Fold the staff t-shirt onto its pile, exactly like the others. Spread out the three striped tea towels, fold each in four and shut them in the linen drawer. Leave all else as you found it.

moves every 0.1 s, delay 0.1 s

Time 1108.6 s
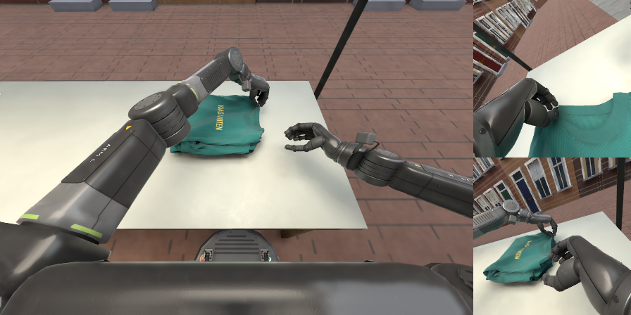C558 R540599328414549517514492599035t515522624i521572625m504572625r487572622l473574610e634561245 L522614387508600503407509465011t515466624i521439626m504440626r487438622l471435610e457563312 E500554

L501498499t500503500i500497500m500495500r500496499
L502497499
L501497499i500501500
L501497499501500499500t500499500
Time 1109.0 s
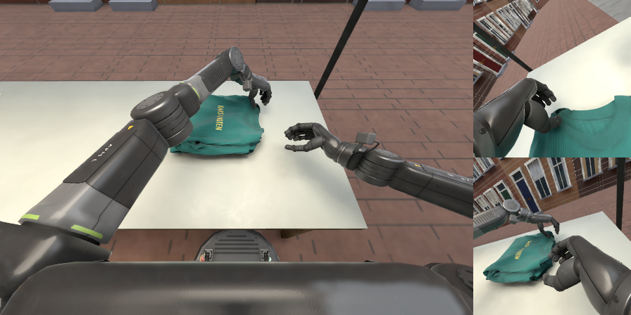C558 R540599328414549517514492599035t515522624i521572625m504572625r487572622l473574610e634561245 L523613387509600503407510465031t515476624i521430626m504431625r488430621l472428609e459562312 E500554

hold
L499499499
hold
hold
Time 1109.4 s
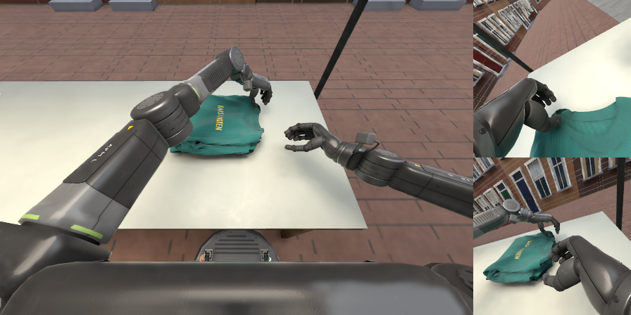C558 R540599328414549517514492599035t515522624i521572625m504572625r487572622l473574610e634561245 L523613388510599504407511465030t515476624i521431625m504431625r488430621l472428609e459563312 E500554

hold
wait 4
L498485498501499497500e482493504
L497472496502498494500e465491506
L493464493503496493500e456492506
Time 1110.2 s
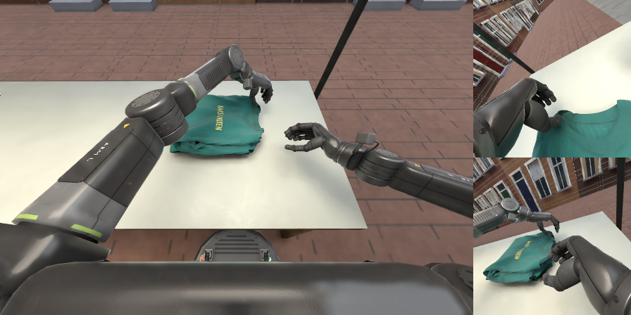C558 R540599328414549517514492599035t515522624i521572625m504572625r487572622l473574610e634561245 L523608387513599506408514464030t515476624i521431625m504431625r488430621l472428609e451560313 E500554

L492461490503494493500
L485461488502492495500
L477465486501491497500
L467468483500491498500
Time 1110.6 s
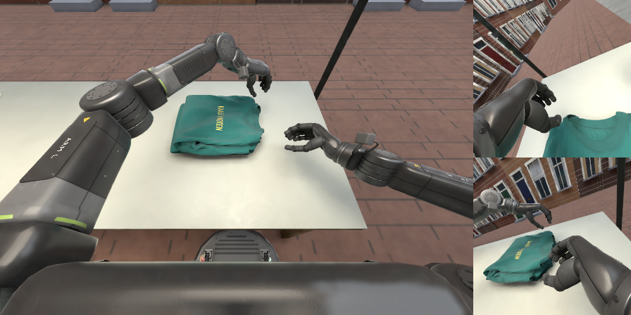C558 R540600328414549517514492599035t515522624i521572625m504572625r487572622l473574610e634561245 L517593383519598511413522455030t515476624i521431625m504431625r488430621l472428609e432556314 E500554

L459470481500491498500
L453472480500491499500e446482485
L451475479500491499500e448482481
L451478478500491499500
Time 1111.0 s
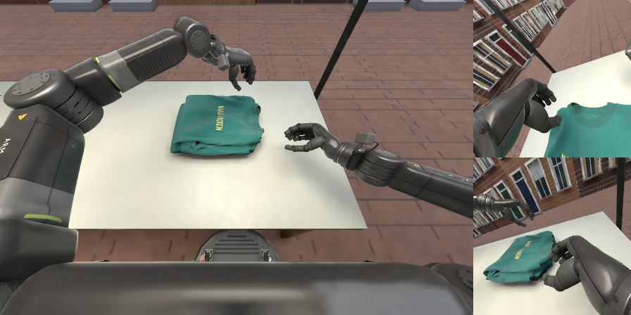C558 R540600328414549517514492599035t515522624i521572625m504572625r487572622l473574610e634561245 L500581376520597515421525444030t515476624i521431625m504431625r488430621l472428609e410549308 E500554

L452482478500491499500
L456485479500491499500
L458487480500492499500
L458487479500493500500e465494472
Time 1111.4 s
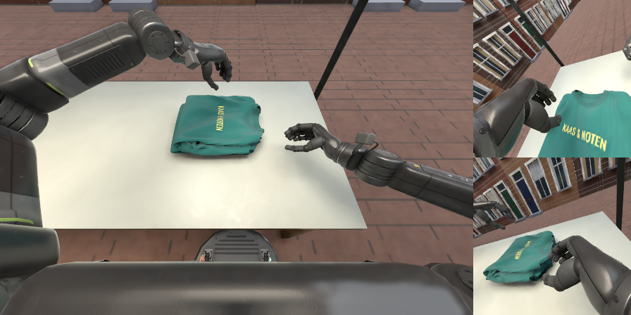C558 R540600328414549517514492599035t515522624i521572625m504572625r487572622l473574610e634561246 L481575367519596518429527435030t515476624i521431625m504431625r488430621l472428609e392546297 E500554

L458488479499493500500e468492471
L458489478499493500500
L458489478500493500500
L458491477500493501500
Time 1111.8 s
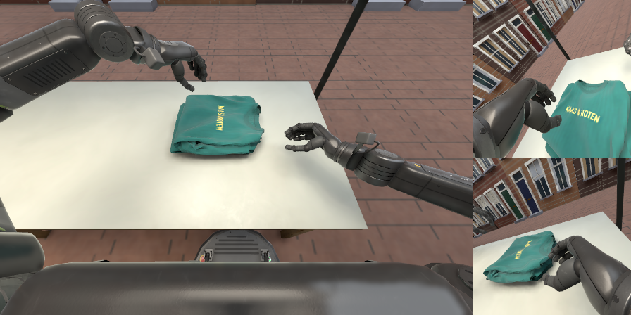C558 R540599328414549517514492599035t515522624i521572625m504572625r487572622l473574610e635561246 L464571358518596520436527428030t515476624i521431625m504431625r488430621l472428609e379544284 E500554

L457491477499492501500
L456492476499492500500
L456493476500493500500
L456495475500493500500
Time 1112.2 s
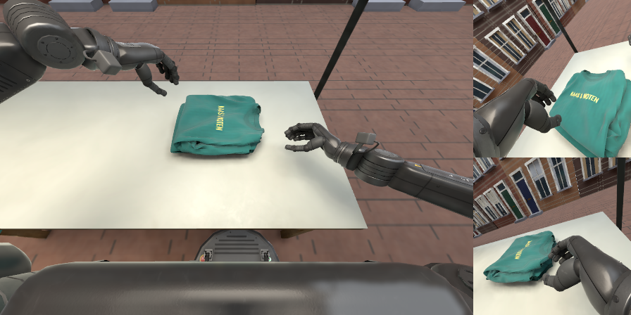C558 R540599328414549517514492599035t515522624i521572625m504572625r487572622l473574610e635561246 L446568349515596522445527421030t515476624i521431625m504431625r488430621l472428609e369545267 E500554

L457496476499493500500
L464497480499494500500
L475499486499496501500
L487499493
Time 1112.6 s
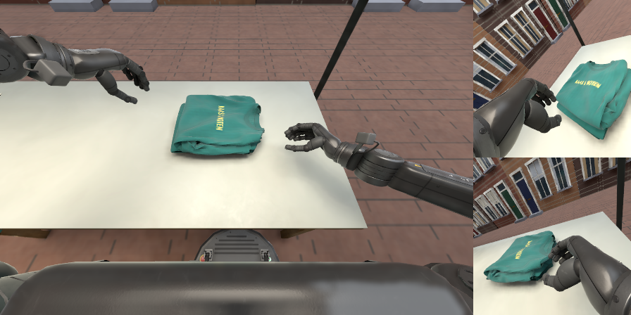C558 R540599328414549517514492599035t515522624i521572625m504572625r487572622l473574610e635561246 L431566340513597523452526416030t515476624i521431625m504431625r488430621l472428609e363546252 E500554

hold
L500500500500500500500
hold
hold
